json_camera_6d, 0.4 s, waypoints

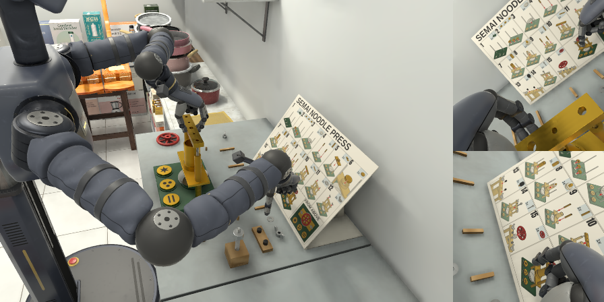R 138 136 920, -4 82 57, 46 -49 74, 71, tips 15 -12 123, 15 106 123, 6 44 75, -10 40 66, -21 40 59. L -105 -71 960, -4 80 60, -95 15 -26, 25, tips 16 -27 124, 24 -67 125, 7 -67 125, -10 -43 56, -22 -41 51. Base. Camera 726, 4 -82 -57
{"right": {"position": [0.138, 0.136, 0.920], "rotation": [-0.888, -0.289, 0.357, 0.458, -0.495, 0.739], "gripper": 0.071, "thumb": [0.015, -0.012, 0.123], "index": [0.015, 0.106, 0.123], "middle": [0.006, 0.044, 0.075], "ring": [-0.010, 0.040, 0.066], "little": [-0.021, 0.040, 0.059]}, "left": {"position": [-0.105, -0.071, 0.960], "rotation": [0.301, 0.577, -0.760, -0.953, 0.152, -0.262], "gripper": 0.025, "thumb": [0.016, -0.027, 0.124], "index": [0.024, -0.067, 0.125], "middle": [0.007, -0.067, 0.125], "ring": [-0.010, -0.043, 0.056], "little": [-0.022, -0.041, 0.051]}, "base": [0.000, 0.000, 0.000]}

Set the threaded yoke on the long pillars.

{"right": {"position": [0.138, 0.136, 0.920], "rotation": [-0.888, -0.289, 0.357, 0.458, -0.495, 0.738], "gripper": 0.072, "thumb": [0.015, -0.012, 0.123], "index": [0.016, 0.105, 0.124], "middle": [0.006, 0.044, 0.074], "ring": [-0.010, 0.040, 0.066], "little": [-0.021, 0.040, 0.059]}, "left": {"position": [-0.105, -0.064, 0.964], "rotation": [0.300, 0.595, -0.746, -0.953, 0.154, -0.260], "gripper": 0.010, "thumb": [0.018, -0.049, 0.117], "index": [0.023, -0.055, 0.122], "middle": [0.006, -0.056, 0.122], "ring": [-0.010, -0.042, 0.056], "little": [-0.021, -0.041, 0.051]}, "base": [0.000, 0.000, 0.000]}
